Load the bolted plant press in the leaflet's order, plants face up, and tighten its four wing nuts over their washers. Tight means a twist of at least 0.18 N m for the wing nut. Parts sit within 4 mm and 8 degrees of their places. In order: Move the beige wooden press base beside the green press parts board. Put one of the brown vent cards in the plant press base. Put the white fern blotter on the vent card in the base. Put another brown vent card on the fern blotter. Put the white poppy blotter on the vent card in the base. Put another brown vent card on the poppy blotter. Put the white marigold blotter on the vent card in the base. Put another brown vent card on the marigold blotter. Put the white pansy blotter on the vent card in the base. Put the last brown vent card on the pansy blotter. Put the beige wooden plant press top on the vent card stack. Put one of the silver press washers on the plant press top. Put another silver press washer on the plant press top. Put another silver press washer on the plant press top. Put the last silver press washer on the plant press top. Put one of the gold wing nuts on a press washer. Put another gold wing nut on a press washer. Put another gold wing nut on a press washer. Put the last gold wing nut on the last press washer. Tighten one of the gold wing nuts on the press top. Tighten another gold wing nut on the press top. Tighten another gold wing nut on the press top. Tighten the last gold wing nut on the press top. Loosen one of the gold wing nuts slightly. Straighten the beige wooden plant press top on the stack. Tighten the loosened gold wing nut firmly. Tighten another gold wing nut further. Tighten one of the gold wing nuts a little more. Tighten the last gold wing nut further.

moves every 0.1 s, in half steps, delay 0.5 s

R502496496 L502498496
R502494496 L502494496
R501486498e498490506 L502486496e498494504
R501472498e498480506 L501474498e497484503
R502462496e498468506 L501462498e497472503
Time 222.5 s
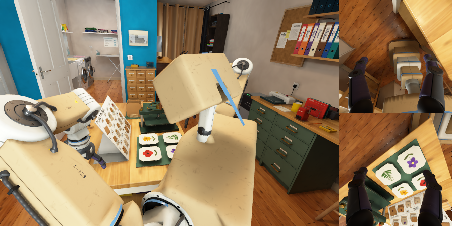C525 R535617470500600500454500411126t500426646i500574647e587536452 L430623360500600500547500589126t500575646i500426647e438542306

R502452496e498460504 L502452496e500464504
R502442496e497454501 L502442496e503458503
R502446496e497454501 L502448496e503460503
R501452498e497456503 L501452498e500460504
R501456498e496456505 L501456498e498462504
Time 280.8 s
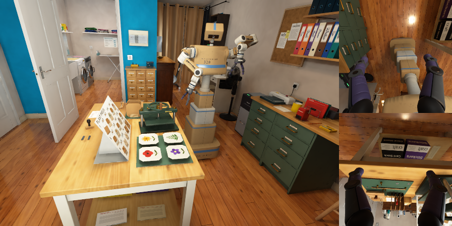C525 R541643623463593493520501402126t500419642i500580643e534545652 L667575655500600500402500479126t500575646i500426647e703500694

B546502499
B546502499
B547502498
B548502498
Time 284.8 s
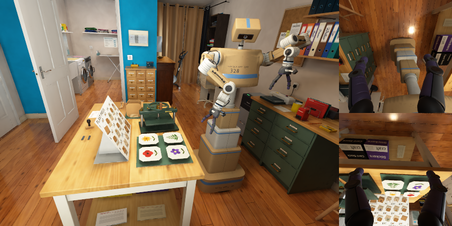C525 R569643502463593494518500402126t500419642i500580643e563545531 L696575531500600500402500481126t500575646i500426647e733500569

B499438498
B499435498
B499437498
B499440498
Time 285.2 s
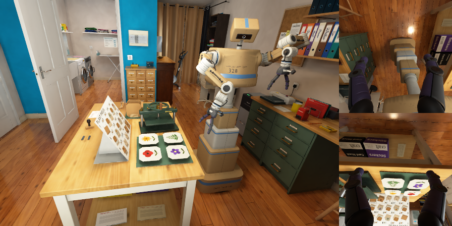C525 R563643501462592494518500402126t500419642i500580643e555545530 L690575530500600500402500481126t500575646i500426647e726500568

B499448498
B499457499
B499470499
B499485499
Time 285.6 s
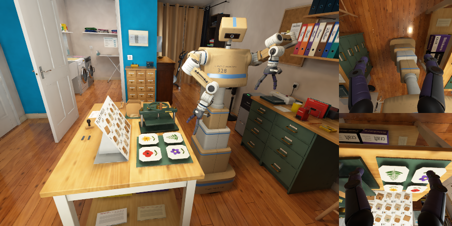C525 R538643497463593494517500401126t500419642i500580643e532545526 L665575526500600500402500482126t500575646i500426647e703500563

hold
hold
hold
hold
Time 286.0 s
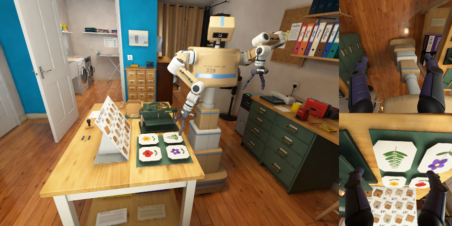C525 R516643493463593494517500401126t500419642i500580643e510545523 L643575522500600500402500482126t500575646i500426647e681500560

hold
hold
hold
hold
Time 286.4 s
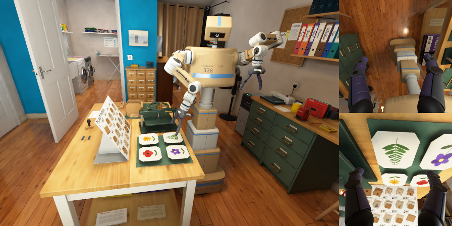C525 R513643493463593494517500401126t500419642i500580643e506545522 L640575521500600500402500482126t500575646i500426647e678500559

hold
hold
R498514504
R498532504
